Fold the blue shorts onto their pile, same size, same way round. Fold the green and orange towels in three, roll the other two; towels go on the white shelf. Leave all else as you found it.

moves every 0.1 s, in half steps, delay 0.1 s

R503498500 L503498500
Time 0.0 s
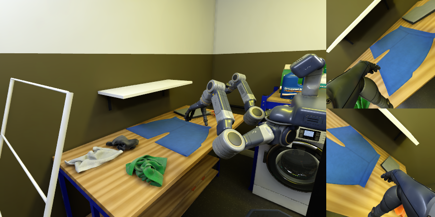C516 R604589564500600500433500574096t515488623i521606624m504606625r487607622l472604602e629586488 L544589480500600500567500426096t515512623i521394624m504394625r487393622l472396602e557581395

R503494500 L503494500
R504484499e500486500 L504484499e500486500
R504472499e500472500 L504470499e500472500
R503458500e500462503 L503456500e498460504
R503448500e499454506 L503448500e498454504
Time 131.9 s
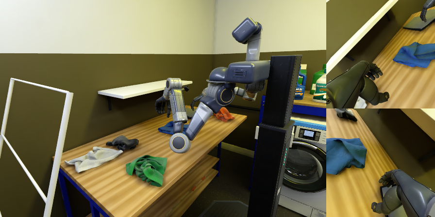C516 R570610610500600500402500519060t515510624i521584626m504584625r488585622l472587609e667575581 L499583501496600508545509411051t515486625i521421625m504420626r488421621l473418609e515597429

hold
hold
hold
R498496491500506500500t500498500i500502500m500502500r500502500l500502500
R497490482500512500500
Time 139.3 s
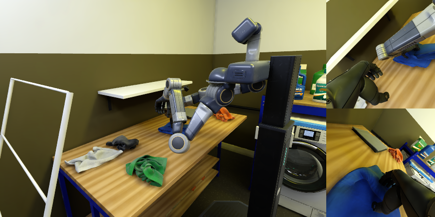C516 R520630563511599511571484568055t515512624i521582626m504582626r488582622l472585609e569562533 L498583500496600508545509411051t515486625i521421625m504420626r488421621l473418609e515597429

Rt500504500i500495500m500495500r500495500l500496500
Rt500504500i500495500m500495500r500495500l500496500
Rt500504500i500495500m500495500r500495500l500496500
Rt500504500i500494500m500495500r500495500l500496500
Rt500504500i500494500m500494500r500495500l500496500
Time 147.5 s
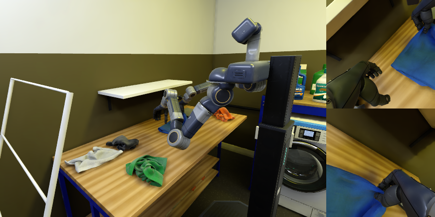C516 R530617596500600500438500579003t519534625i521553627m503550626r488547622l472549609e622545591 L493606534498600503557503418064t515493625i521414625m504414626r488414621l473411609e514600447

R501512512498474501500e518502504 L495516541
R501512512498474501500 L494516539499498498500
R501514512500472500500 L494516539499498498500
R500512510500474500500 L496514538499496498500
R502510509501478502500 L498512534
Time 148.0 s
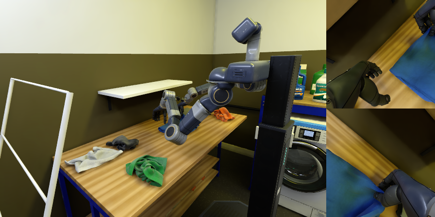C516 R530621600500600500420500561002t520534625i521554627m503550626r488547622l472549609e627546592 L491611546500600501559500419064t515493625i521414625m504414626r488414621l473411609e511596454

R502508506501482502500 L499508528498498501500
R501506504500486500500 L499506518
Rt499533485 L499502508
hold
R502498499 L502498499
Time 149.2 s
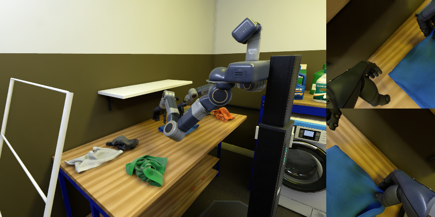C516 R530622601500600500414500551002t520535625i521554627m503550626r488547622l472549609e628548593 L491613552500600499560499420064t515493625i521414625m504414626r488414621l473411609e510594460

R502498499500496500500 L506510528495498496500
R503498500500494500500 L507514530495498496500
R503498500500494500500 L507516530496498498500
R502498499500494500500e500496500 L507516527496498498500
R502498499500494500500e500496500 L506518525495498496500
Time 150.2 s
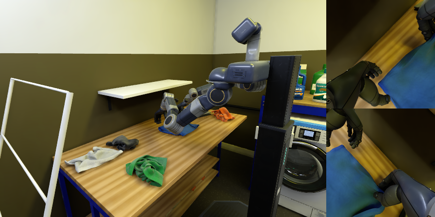C516 R530622601500600500410500543002t521535625i521554627m503550626r488547622l472549609e629547593 L494624565507599490562488423064t515493625i521414625m504414626r488414621l473411609e511590473

L505532506500500500500
L504534502
L502532499e503504498
L500530497
L500526497
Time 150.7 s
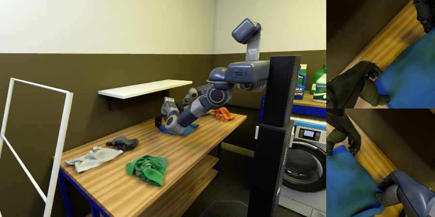C516 R530622601500600500410500543002t521535625i521554627m503550626r488547622l472549609e629547593 L494633566507599490562488423064t515493625i521414625m504414626r488414621l473411609e513592473

L502520499
L502516499
hold
hold
R502500499
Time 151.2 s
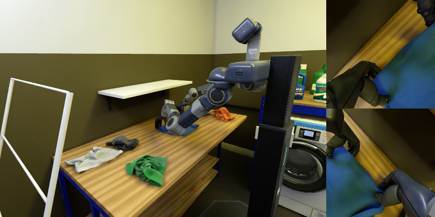C516 R530622601500600500410500543002t521535625i521554627m503550626r488547622l472549609e629547593 L494636567507599491562489422064t515493625i521414625m504414625r488414621l473411609e514593472

hold
Lt500499499
Lm501499500
hold
R499498498 Lt500499500
hold
Lm500499501
Lt500498501m500498501
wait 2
Lt500495500i500505500m500505500r500505500l500505500
hold
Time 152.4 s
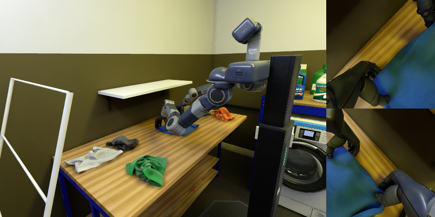C516 R530622601500600500410500543002t521535625i521554627m503550626r488547622l472549609e629547593 L494636567507599491562489422063t515492625i521415625m504414625r488415621l473413609e514593472

Li500505500r500505500l500504500
Lt500495500i500505500m500505500r500505500l500504500
Lm500505500r500505500l500505500
Lt500495500i500505500m500505500r500505500l500504500
Lt500495500i500505500m500505500r500505500l500504500
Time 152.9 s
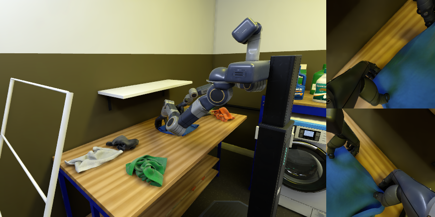C516 R530622601500600500410500543002t521535625i521554627m503550626r488547622l472549609e629547593 L494636567507599491562489422052t515488624i521420625m504423625r488423621l473421609e514593472

Lt500495500i500505500m500505500r500505500l500505500
Lt500495500i500505500m500505500r500505500
Lt500495500i500505500m500505500r500505500l500505500
Lt500494500i500505500m500505500r500505500l500505500
Li500505500m500505500r500505500l500505500
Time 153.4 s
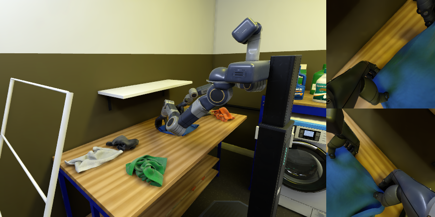C516 R530622601500600500410500543002t521535625i521554627m503550626r488547622l472549609e629547593 L494636567507599491562488422042t515485625i521426625m504431625r488432622l472428609e514593472

Lt500494500i500505500m500505500r500505500l500505500
Lt500493500i500505500m499505500r500505500l500505500
Lt500493499i500505500m499505500r500505500l500505500
Lt500492499i500505500m500505500r500505500l500505500
Lt500497499i500505500m500505500r500505500l500505500
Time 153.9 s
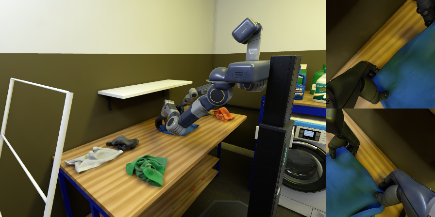C516 R530622601500600500410500543002t521535625i521554627m503550626r488547622l472549609e629547593 L494636566508599490562488423030t515481625i521434625m504439625r488439622l472436609e514593473

Lt500498500i500505500m500505500r500505500l500505500
Li500505500m500505500r500505500l500505500
Li500506500m500505500r500505500l500506500
L500502497i500506500m500506500r500505500l500506500
Li500506500m500506500r500505500l500506500
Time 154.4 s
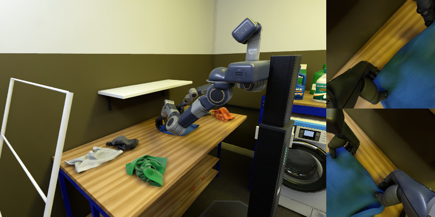C516 R530622601500600500410500543002t521535625i521554627m503550626r488547622l472549609e629547593 L494636566507599490562488423023t515482625i521441626m504447626r488447622l472445609e514593473

Li500507500m500506500r500505500l501506500
Li500507499m500505499r500504500
Li500508498
Lt500492499i500504499
Lt501478496i499508497m501505498
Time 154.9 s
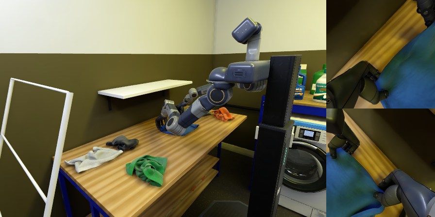C516 R530622601500600500410500543002t521535625i521554627m503550626r488547622l472549609e629547593 L494636566507599490562488423016t516481625i521449626m504452626r488453622l473451609e514593473

Lt502466491i499514494m501508496
Lt503460485i498519491m501510494
Li497517492
Lt503466486i496517492
hold
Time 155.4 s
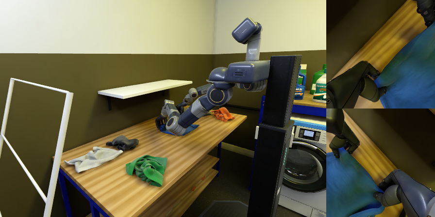C516 R530622601500600500410500543002t521535625i521554627m503550626r488547622l472549609e629547593 L494636566507599490562488423003t516470624i522453625m507453626r488453622l473451609e514593473

Lt503465485i497519490
hold
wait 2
R502496496501500502500 L504494495503500500500
R505492496502500503500 L505484494505500504500
R506488495504500505500 L507472490508500507500
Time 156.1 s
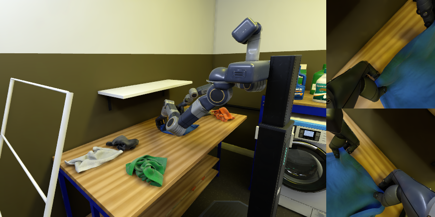C516 R530622601499600501410499543002t521535625i521554627m503550626r488547622l472549609e630547593 L495635566506599492562490422003t516470624i521453625m507453626r488453622l473451609e514594471

R508484494502500506500 L509462488510502507500
R510482493503500508500 L509456486512502509500
R511480492503500508500 L512454486512502509500
R513478490503500508500 L514454485512502509500
R513476490503500508500 L513456483513502510500e497506480
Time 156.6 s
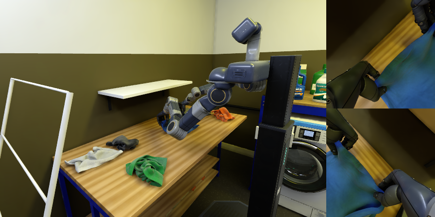C516 R532617600492600504410491543002t521535625i521554627m503550626r488547622l472549609e636546594 L497623563498600503561503421003t516470624i521453625m507453625r488453622l473451609e515597465

R513476490503500508500e518490501 L513456483513502510500
R513476490503500508500 L514456482512502509500
R516474491504500509500 L516458481510502507500
R518472487506498511500 L516458481510502507500
R521470485506500511500 L519460479512502509500
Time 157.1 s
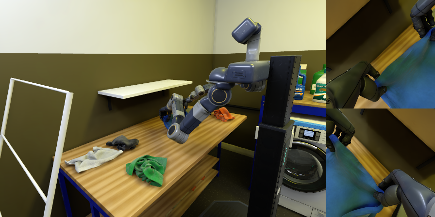C516 R536610598484598507411482542002t521535625i521554627m503550626r488547622l472549609e644545594 L501612559490598514559517421002t516470624i521453625m507453626r488453622l473451609e516600459

R523470483506500511500 L522462476512502509500
R524468482506500511500 L522460476510502507500
R526466481507500512500e538508494 L524462475510502507500
R526464481507500512500e540508493 L524462475510502507500
R525462479506500511500e537508493 L522462476510504507500e502504486
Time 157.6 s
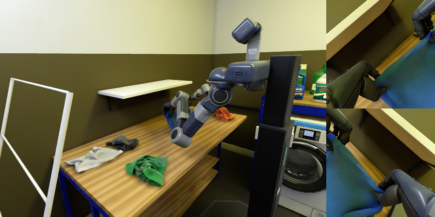C516 R541601593472595513414470541002t521535624i521554627m503550626r488547622l472549609e655548592 L507601553483595525555530422002t516470624i521452625m507453626r488453622l473451609e519603454

R523462481506500511500e534508492 L521462477510504507500
R521462485506500511500e534504492 L517460480510502507500
R518460487507500512500e531504492 L514458482510502507500
R516462488507500512500 L514460485510502507500
R512460489506498511500 L510458487510502507500
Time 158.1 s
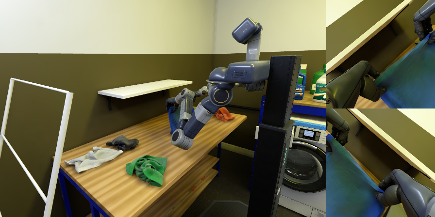C516 R546590589462591518418458538002t521536624i521555627m503550626r488547622l472549609e664550590 L511590549477591535551542425002t516470624i521452625m507453626r488453622l473451609e520604452

R511460492506498511500 L509458488510502507500
R510458493504498512500 L507456490510504507500
R508456491504498512500 L507454490512504506500
R508456491506498511500 L507454490512502506500
R510454493506498511500e515494494 L507454490510502507500e484488505
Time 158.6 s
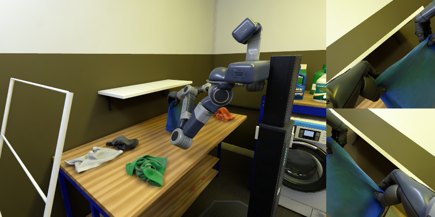C516 R548579587452585521422447535002t521536624i521555627m503550626r488547622l472549609e670550587 L513578547472585544546552428002t516469624i521452625m507453625r488453622l473451609e518603452

R508452494506498511500e515492494 L507452492510504507500e481484504
R506454495506500511500e514494495 L504452492512502506500e484486505
R506454495506500511500e512492496 L504454492512502506500
R505458496506498511500e511496494 L504460495509504506500
R503466498504498509500e509498496 L502466496506502505500
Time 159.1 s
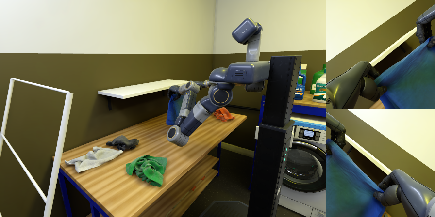C516 R549566587443579525428438531001t521536624i521555627m503550626r488547622l472549609e674548586 L514566546468579553541562433002t516469624i521452625m507453625r488453622l473451609e514599454

R503474498502500506500e502498499 L502474496505500504500
R502486499e498498501 L502486496504502502500
Re498498501
hold
hold
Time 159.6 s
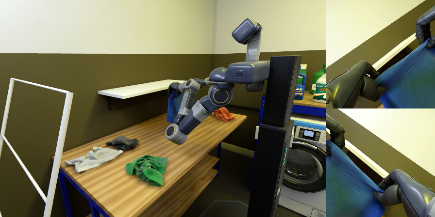C516 R549563587441577525429436531001t521536624i521555627m503550626r488547622l472549609e674548586 L514563546467577555539564434002t516469624i521452625m507453625r488453622l473451609e512598455

hold
hold
hold
hold
hold
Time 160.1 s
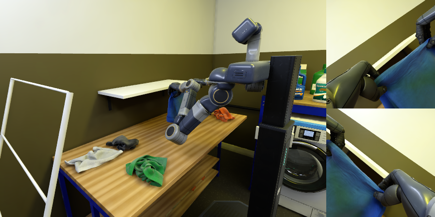C516 R549563587441577525429436531001t521536624i521555627m503550626r488547622l472549609e674548586 L514563546467577555539564434002t516469624i521452625m507453625r488453622l473451609e512598455

hold
hold
hold
hold
hold
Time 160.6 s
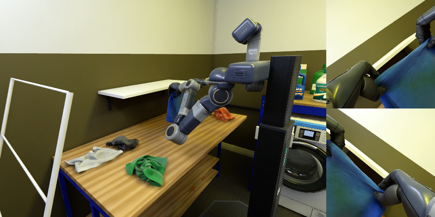C516 R549563587441577525429436531001t521536624i521555627m503550626r488547622l472549609e674548586 L514563546467577555539564434002t516469624i521452625m507453625r488453622l473451609e512598455

hold
hold
hold
hold
hold
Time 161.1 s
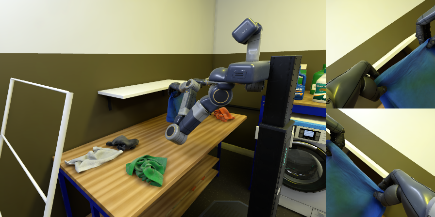C516 R549563587441577525429436531001t521536624i521555627m503550626r488547622l472549609e674548586 L514563546467577555539564434002t516469624i521452625m507453625r488453622l473451609e512598455

hold
hold
hold
R506498495501500502500 L500498500503502500500
R510498493501502502500 L501500504506506501500
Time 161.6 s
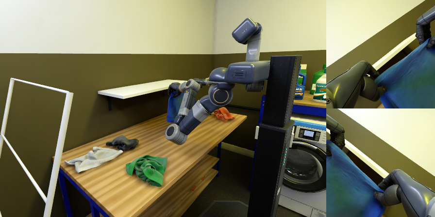C516 R550563587441577525430436530001t521536624i521555627m503550626r488547622l472549609e675548585 L514563547467576556539565434002t516469624i521452625m507453625r488453622l473451609e513598455

R514500492501504502500 L502502509508510504500
R517502490502506503500 L501502512511512504500
R519502489502508503500 L500502513512514503500
R522502489502508503500 L499502516515514504500
R522502489502508503500 L499502516514514505500
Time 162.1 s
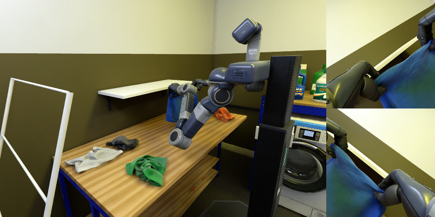C516 R554564585441575530433434534001t521536624i521555627m503550626r488547622l472549609e677555583 L514564551471569567529572437002t516469624i521452625m507452626r488453622l473451609e518603448

R520502487502506503500 L501502514514516505500
R520502487502506503500e512520489 L499502516514516505500
R522502489502508503500e510518490 L500504517514516505500
R520502490502508503500 L500504517514516505500
R520504490500508503500 L499502516515514504500
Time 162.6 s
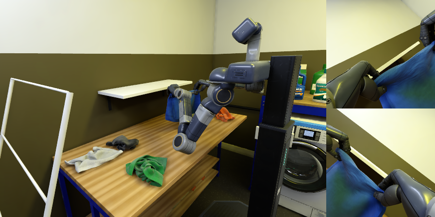C516 R560564582441572536438431537001t521536624i521555627m503550626r488547622l472549609e680561580 L514565557479559578517581443002t516469624i521452625m507452626r488453622l473451609e521605442

R519502489501508502500 L499502516514514505500
R519502489502506503500 L501502514511514504500
R516500491502504503500 L499500508510510503500
R511500494501504502500 L499500506508506501500
L500500503506504501500
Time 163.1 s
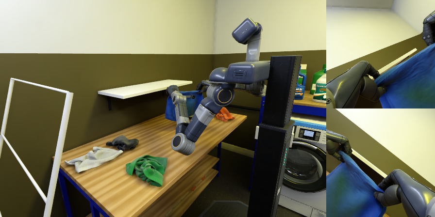C516 R564565581441571540442429539002t521536624i521555627m503550626r488547622l472549609e682566577 L514565561486551585508586450002t516469624i521452625m507452626r488453622l473451609e519603438

hold
hold
R503498498
hold
hold
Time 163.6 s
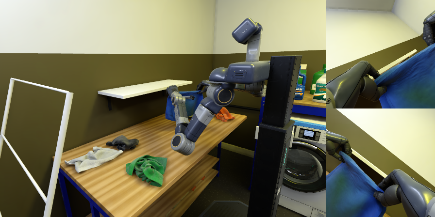C516 R564565581441571540442429540001t521536624i521555627m503550626r488547622l472549609e682566577 L514565562487550586508587451002t516469624i521452625m507452626r488453622l473451609e519603438

hold
hold
hold
hold
hold
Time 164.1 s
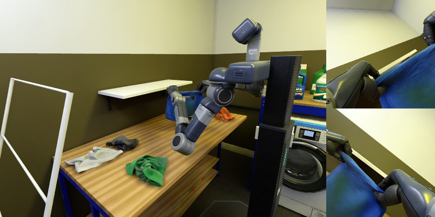C516 R564565581442571540442429540001t521536624i521555627m503550626r488547622l472549609e682566577 L514565562487550586508587451002t516469624i521452625m507452626r488453622l473451609e519603438

hold
hold
hold
hold
hold
hold
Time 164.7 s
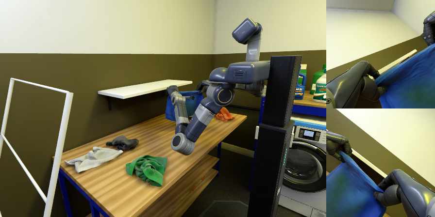C516 R564565581442571540442429540001t521536624i521555627m503550626r488547622l472549609e682566577 L514565562487550586508587451002t516469624i521452625m507452626r488453622l473451609e519603438

hold
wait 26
R502500499 L502498496504500502500
R500504500 L502498496510498503500
R500508503500498500500 L502498496514496502500
R499512506 L505498496517496503500
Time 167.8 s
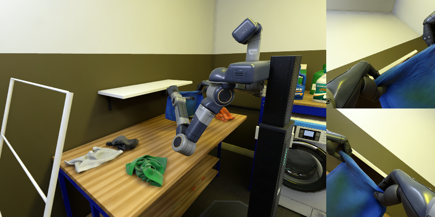C516 R564566581441571540442429539001t521536624i521555627m503550626r488547622l472549609e682567576 L514565561485546588507589455002t516469624i521452625m507452626r488453622l473451609e523606438

R499514506500498500500 L505498496519496506500
R499514506 L505498496522494506500
R498514507500498500500 L505498496521494505500
R498514507500498500500 L506498498521496505500
R498512507500498500500 L504498499522496506500
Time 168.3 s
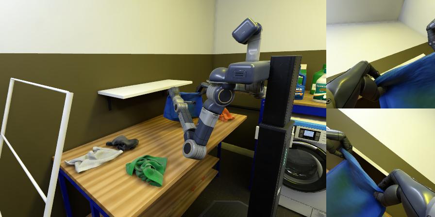C516 R563570583441571538441429539001t521536624i521555627m503550626r488547622l472549609e684570574 L515564561479528594505596472002t516469624i521452625m507452626r488453622l473451609e536613439

R498512507500498500500e509500496 L503498498524494505500
R498514507500498500500 L503498498522494503500
R499514506500498500500 L505498496521496505500
R499512506 L505500496519496506500
R499510506500498500500 L502500496518496504500
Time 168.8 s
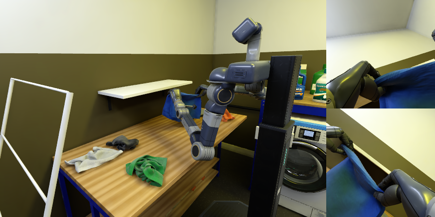C516 R562574586440571537440429538001t521536624i521555627m503550626r488547622l472549609e685572572 L516564562473507596501600493002t516469624i521452625m507452626r488453622l473451609e546616442

R498510504 L503498498517496503500
R498506501 L503498498511496502500
R500502500 L500498497506498501500
L499498496503500500500
hold
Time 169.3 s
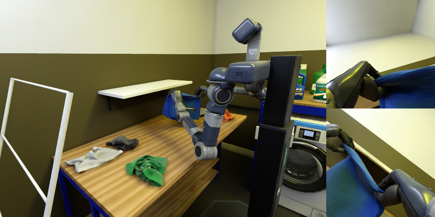C516 R562577587440571536440429537001t521536624i521555627m503550626r488547622l472549609e685572571 L516564562470497595499600503002t516469624i521452625m507452626r488453622l473451609e548617443

hold
hold
hold
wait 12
L500496497
Le472494493
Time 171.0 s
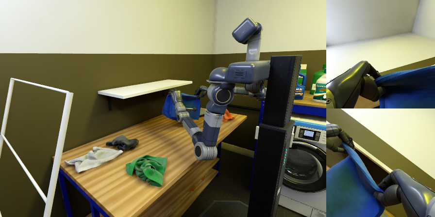C516 R562577587440571537440429537001t521536624i521555627m503550626r488547622l472549609e685572571 L516563562471497596499600503002t516469624i521452625m507452626r488453622l473451609e548616443

Le455488486
Le452484486
Le450482487
Le447480489
Le444476489
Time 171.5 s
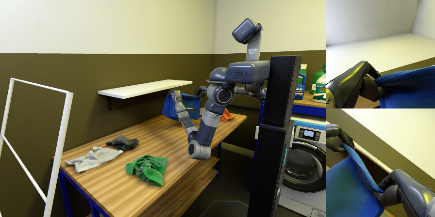C516 R562577587440571537440429537001t521536624i521555627m503550626r488547622l472549609e685573571 L516563562471497596499600503002t516469624i521452625m507452626r488453622l473451609e535612440

L500496497e441470491
Le436464495
Le432460496
Le430452500
Le429444505
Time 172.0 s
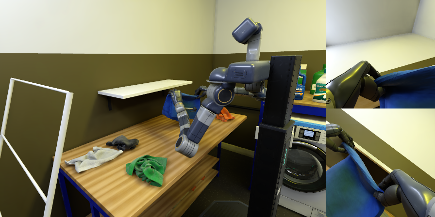C516 R562577587440571537440429537001t521536624i521555627m503550626r488547622l472549609e685573571 L516563562470497595499600503002t516469624i521452625m507452626r488453622l473451609e518602438

L503498498e430438510
Le433432517
Le446440518
L499498498
hold
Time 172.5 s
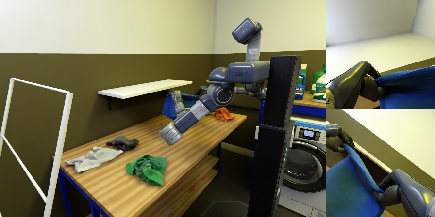C516 R562577587440571537440430537001t521536624i521555627m503550626r488547622l472549609e685573571 L516563562471497596499600503002t516469624i521452625m507452626r488453622l473451609e503588441

hold
hold
hold
hold
hold
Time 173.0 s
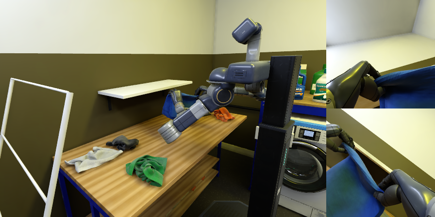C516 R562577587440571537440429537001t521536624i521555627m503550626r488547622l472549609e685572571 L516563562470497595499600503002t516469624i521452625m507452626r488453622l473451609e503588441

R500498503501498502500 L502506499503500500500
R499496508502498503500 L502516499503498500500
R498496514504498505500 L503526500504494502500
R496496515505498506500 L502532503505492504500e511516519
R496496518505498506500 L504534505507490502500e514516522
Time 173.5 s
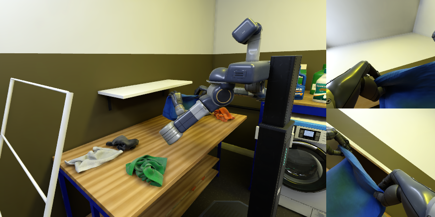C516 R561576590437568537441427535001t521536624i521555627m503550626r488547622l472549609e686574570 L516569563467494594497600506002t516469624i521452625m507452626r488453622l473451609e505591443

R496496518505496506500 L502532503506490501500
R497496512504496505500 L502528503506494501500
R498496507504498505500 L501520502504496502500
R500496503
L500500497
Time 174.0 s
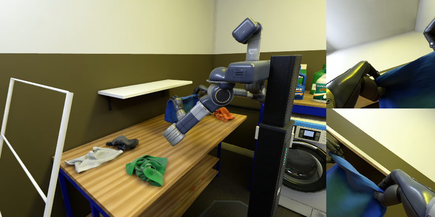C516 R559575594433564538444423531001t521536624i521555627m503550626r488547622l472549609e686576568 L516575564462490592496599509002t516469624i521452625m507452626r488453622l473451609e509594447

hold
hold
hold
hold
L498498497
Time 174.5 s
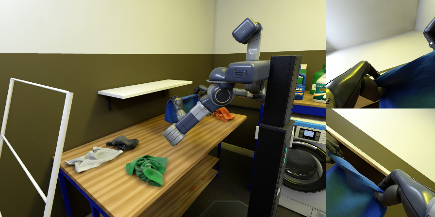C516 R560575594433564538444423531001t521536624i521555627m503550626r488547622l472549609e686576568 L516575564462490592496599509002t516469624i521452625m507452626r488453622l473451609e509594447

R499498496 L496498495
hold
hold
hold
hold
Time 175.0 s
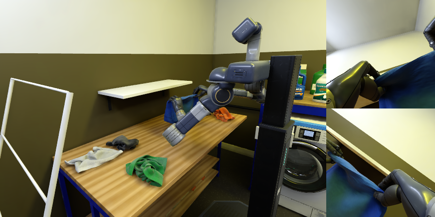C516 R559575594433564538444423531001t521536624i521555627m503550626r488547622l472549609e686577568 L516575564462490592496599509002t516469624i521452625m507452626r488453622l473451609e509594447

hold
hold
hold
hold
hold
